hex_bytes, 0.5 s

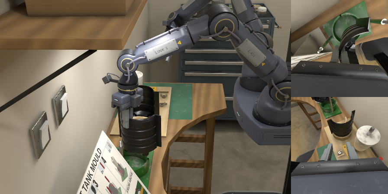R 61 620 1611, -34 64 -69, -90 0 44, 40. L -84 643 1064, -6 99 -8, 61 10 79, 5. Base. Camera 1662, -2 45 89, 100 3 0

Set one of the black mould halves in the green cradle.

8037FE802800800800A3584D5F88387F178841AFFF800800800
